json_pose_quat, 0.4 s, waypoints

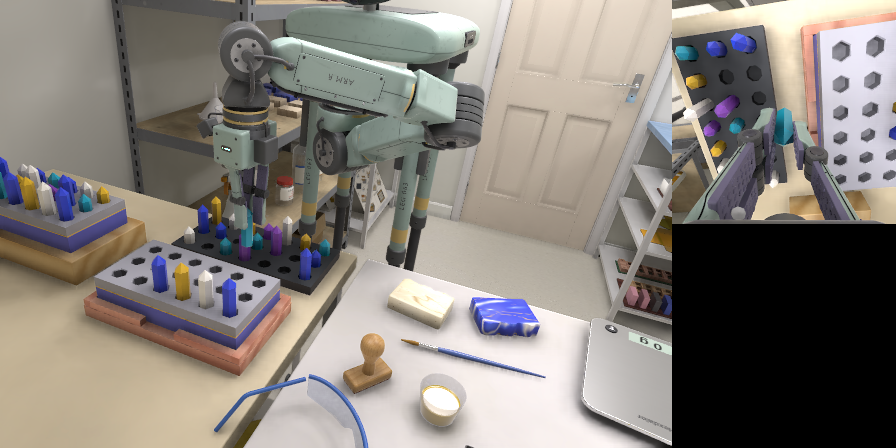R 648 22 1031, -1 0 -100, 100 -7 -1, 16. Base. Camera 1185 398 1370, -82 -34 -47, -42 90 9
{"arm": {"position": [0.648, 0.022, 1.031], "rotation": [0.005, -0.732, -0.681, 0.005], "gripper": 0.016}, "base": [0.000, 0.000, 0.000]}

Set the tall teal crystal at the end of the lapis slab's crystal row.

{"arm": {"position": [0.754, -0.031, 1.035], "rotation": [0.003, -0.703, -0.711, 0.002], "gripper": 0.012}}
